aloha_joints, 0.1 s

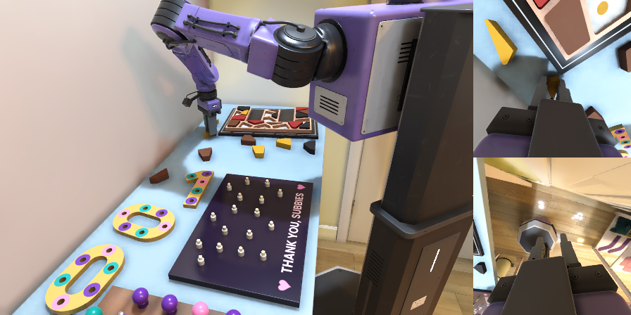R joints 163 0 -21 134 20 -35 -9, 353 -349 143, 0 0 -100, -21 -98 0, 33. L joints 113 43 36 90 -51 -63 -31, 537 308 28, 0 0 -100, -99 -17 0, 23. Torso joints 741. Base. Camera -458 569 473, 82 -29 -49, -37 -93 -6
[1.980, 0.743, 0.622, 1.564, -0.898, -1.103, -0.549, 0.24, 2.846, 0.003, -0.360, 2.344, 0.353, -0.606, -0.150, 0.35, 0.741, 0.000, 0.000, 0.000]

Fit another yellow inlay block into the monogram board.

[2.044, 0.726, 0.645, 1.593, -0.849, -1.176, -0.577, 0.00, 2.845, 0.005, -0.361, 2.343, 0.352, -0.606, -0.151, 0.35, 0.742, 0.000, 0.000, 0.000]
